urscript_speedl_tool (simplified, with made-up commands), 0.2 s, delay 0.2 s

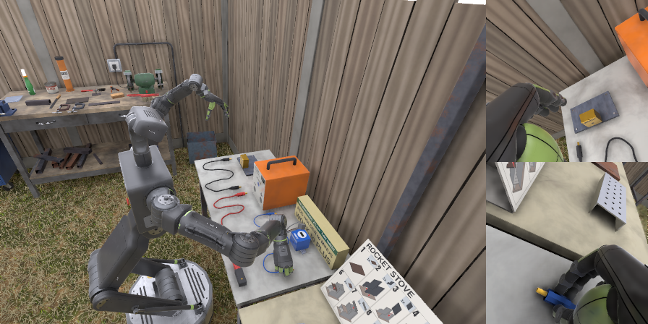R 218 1031 682, 9 100 1, 11 0 -99, 10, tips 15 34 124, 24 58 125, 7 59 125, -10 40 64, -21 39 58. L -124 599 1317, 0 100 0, -88 0 -47, 96, tips 15 12 123, 21 -106 124, 4 -106 125, -13 -107 122, -28 -104 102. Base. Camera 1047, 2 56 83, 100 -3 0

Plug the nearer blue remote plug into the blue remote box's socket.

right: speedl(in_tool([0.013, -0.009, -0.110, 0.03, -0.02, -0.02]), a=5)
right: rq_move(255)
right: set_thumb([0.000, 0.000, 0.000])
right: set_index([0.000, 0.000, 0.000])
right: set_middle([0.000, 0.000, 0.000])
right: set_ring([0.000, -0.001, -0.008])
right: set_little([0.001, 0.000, -0.005])
left: speedl(in_tool([0.000, 0.000, 0.000, 0.00, 0.00, 0.00]), a=5)
left: rq_move(0)
left: set_thumb([0.000, 0.000, 0.000])
left: set_index([0.000, 0.000, 0.000])
left: set_middle([0.000, 0.000, 0.000])
left: set_ring([0.000, 0.000, 0.000])
left: set_little([0.000, 0.000, 0.000])
set_base([0.000, 0.000, 0.00])
